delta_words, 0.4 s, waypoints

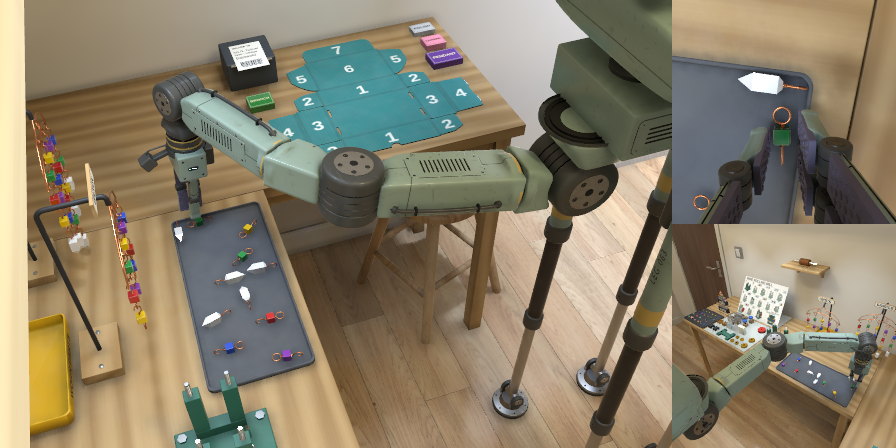R -318 927 991, -9 99 -5, -42 0 91, 19. Base. Camera 983, -3 71 71, 100 4 0

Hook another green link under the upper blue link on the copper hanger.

R right 1 down 24 near 2 ccw 1 B500500500
